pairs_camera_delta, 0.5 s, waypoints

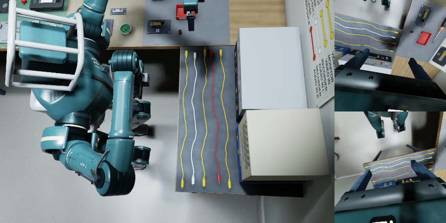R -90 -67 947, 10 30 95, 4 -95 30, 110. L 88 -353 1021, 11 30 95, 4 -95 30, 110. Base. Camera 1239, -10 -30 -95

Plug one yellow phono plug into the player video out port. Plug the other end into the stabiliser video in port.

R: position x=+36 y=+30 z=+10 rotation rx=+2.8 ry=+8.1 rz=+25.1 grip=-53 | L: position x=+18 y=+16 z=+29 rotation rx=+1.4 ry=+4.3 rz=+13.2 grip=-52 | base forward=+0 left=+0 turn_left=+0.0
